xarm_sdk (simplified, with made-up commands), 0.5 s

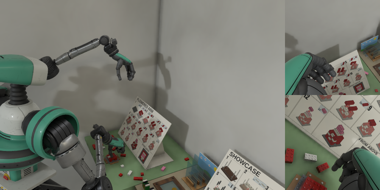R 451 -184 44, 7 -1 -100, 87 -48 7, 37, tips 16 12 125, 15 83 125, 7 44 74, -10 41 66, -22 39 59. L 511 -197 498, -27 -22 -94, -82 57 11, 45, tips 15 -17 124, 21 -77 125, 4 -77 125, -13 -77 122, -28 -80 109. Base. Camera -427 -862 878, 79 47 -38, 52 -85 3
right.set_servo_cartesian([450.7, -184.4, 44.0, 176.2, -1.1, 61.0])
right.set_gripper_position(324)
right.move_thumb(15.6, 11.6, 124.5)
right.move_index(14.8, 82.7, 125.3)
right.move_middle(6.5, 43.6, 73.8)
right.move_ring(-9.8, 40.7, 66.3)
right.move_little(-21.5, 39.4, 59.2)
left.set_servo_cartesian([510.6, -197.5, 498.3, 173.5, -19.7, -122.5])
left.set_gripper_position(397)
left.move_thumb(15.2, -17.1, 124.3)
left.move_index(20.8, -77.1, 124.9)
left.move_middle(3.7, -76.8, 125.0)
left.move_ring(-12.9, -77.4, 121.7)
left.move_little(-27.9, -79.6, 109.4)
base.move(0.0, 0.0, 0.0)

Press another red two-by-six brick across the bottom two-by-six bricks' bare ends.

right.set_servo_cartesian([473.2, -190.1, 29.6, 175.5, -1.0, 61.0])
right.set_gripper_position(330)
right.move_thumb(15.4, 11.1, 124.8)
right.move_index(14.8, 83.3, 125.3)
right.move_middle(6.5, 43.5, 73.1)
right.move_ring(-9.8, 40.8, 66.4)
right.move_little(-21.3, 39.4, 58.9)
left.set_servo_cartesian([509.5, -197.2, 499.5, 173.6, -19.7, -122.6])
left.set_gripper_position(399)
left.move_thumb(15.1, -17.2, 124.3)
left.move_index(20.8, -77.6, 124.8)
left.move_middle(3.7, -76.7, 124.9)
left.move_little(-28.0, -79.3, 109.3)
base.move(-0.1, 0.0, 0.0)
